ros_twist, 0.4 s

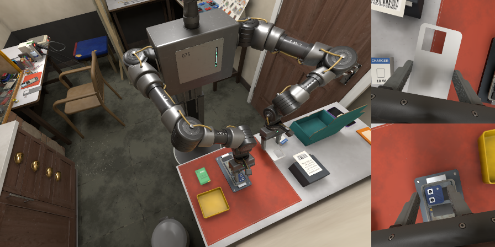R 552 37 68, 36 0 -93, 1 -100 0, 52. L 470 246 104, 32 0 -95, 1 -100 0, 75. Base. Camera 744 -253 940, -57 13 -81, 35 93 -9

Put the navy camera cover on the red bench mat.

right_twist: {linear: {x: 0.001, y: -0.002, z: -0.034}, angular: {x: 0.00, y: 0.00, z: 0.00}}
right_gripper: {position: 0.052}
left_twist: {linear: {x: 0.000, y: 0.000, z: 0.000}, angular: {x: 0.00, y: 0.00, z: 0.00}}
left_gripper: {position: 0.064}
cmd_vel: {linear: {x: 0.000, y: 0.000}, angular: {z: 0.000}}
